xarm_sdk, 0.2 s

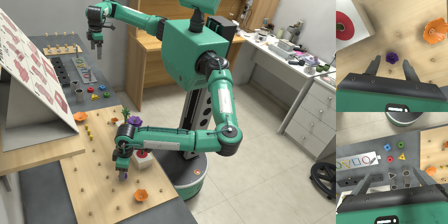R 496 -264 267, 0 0 -100, 2 100 0, 110. L 598 402 59, 0 0 -100, 55 84 0, 59. Base. Camera 881 1002 922, -47 -63 -62, -86 50 15
right.set_servo_cartesian([495.9, -264.0, 267.3, 179.9, 0.1, 179.0])
right.set_gripper_position(850)
left.set_servo_cartesian([597.9, 402.0, 59.5, -179.8, -0.2, 146.8])
left.set_gripper_position(459)
base.move(0.0, 0.0, 0.0)

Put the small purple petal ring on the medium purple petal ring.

right.set_servo_cartesian([496.1, -264.1, 267.1, 179.9, 0.1, 179.0])
left.set_servo_cartesian([599.6, 402.1, 47.1, -179.8, -0.3, 146.4])
left.set_gripper_position(368)
base.move(-0.1, 0.0, 0.0)
